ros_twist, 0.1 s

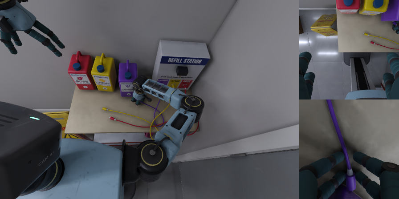R 465 -217 15, 1 0 -100, -76 65 -1, 12, tips 19 -15 131, 19 14 131, -19 17 131, -19 -14 131. L 414 131 488, 0 0 -100, 0 -100 0, 112, tips 19 66 131, 19 -66 131, -19 -66 131, -19 66 131. Base. Camera 55 -185 841, 45 -11 -89, -3 -99 11

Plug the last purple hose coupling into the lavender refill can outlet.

right_twist: {linear: {x: 0.000, y: 0.000, z: 0.000}, angular: {x: 0.00, y: 0.00, z: 0.00}}
right_gripper: {position: 0.000}
right_thumb: {thumb_x: 0.000, thumb_y: 0.024, thumb_z: -0.014}
right_index: {index_x: 0.000, index_y: -0.041, index_z: -0.020}
right_middle: {middle_x: 0.000, middle_y: -0.064, middle_z: -0.023}
right_ring: {ring_x: 0.000, ring_y: 0.042, ring_z: -0.023}
left_twist: {linear: {x: 0.000, y: 0.000, z: 0.000}, angular: {x: 0.00, y: 0.00, z: 0.00}}
left_gripper: {position: 0.112}
left_thumb: {thumb_x: 0.000, thumb_y: 0.000, thumb_z: 0.000}
left_index: {index_x: 0.000, index_y: 0.000, index_z: 0.000}
left_middle: {middle_x: 0.000, middle_y: 0.000, middle_z: 0.000}
left_ring: {ring_x: 0.000, ring_y: 0.000, ring_z: 0.000}
cmd_vel: {linear: {x: 0.000, y: 0.000}, angular: {z: 0.00}}
